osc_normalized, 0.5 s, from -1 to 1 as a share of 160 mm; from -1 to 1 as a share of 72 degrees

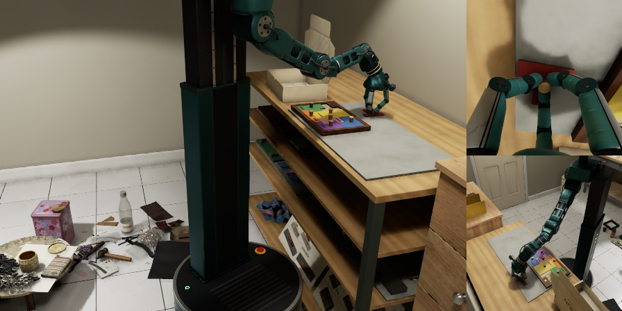R 122 611 31, 0 0 -100, -69 -72 0, 8, tips 0 -12 151, 11 6 151, -11 6 151. Base. Camera 1185 -946 675, -71 56 -42, 62 79 -1

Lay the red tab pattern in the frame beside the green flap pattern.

[0.000, 0.001, 0.048, 0.000, 0.000, 0.000, 0.93, 0.000, 0.000, 0.000, 0.003, 0.001, 0.002, 0.002, 0.002, -0.002, 0.000, 0.000, 0.000]
